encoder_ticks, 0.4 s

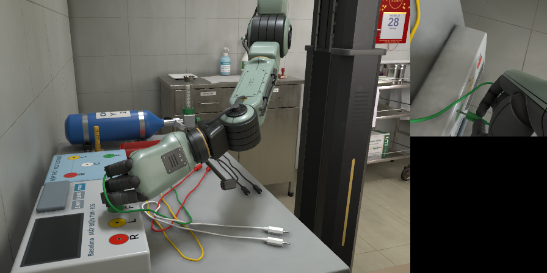R joints -63 12 57 -83 -51 26, 514 386 106, 80 -46 -38, 50 87 0, 0, tips 21 43 129, 24 68 132, 8 54 75, -14 52 67. Torso joints 841. Base. Camera 435 1000 385, -15 -95 -29, -99 15 0
1333,2187,2700,1100,1473,2345,0,21,43,129,24,68,132,8,54,75,-14,52,67,841,0,0,2048

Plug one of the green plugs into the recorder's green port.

1333,2188,2693,1098,1474,2350,0,23,53,124,27,58,126,8,54,75,-14,52,67,841,0,0,2048
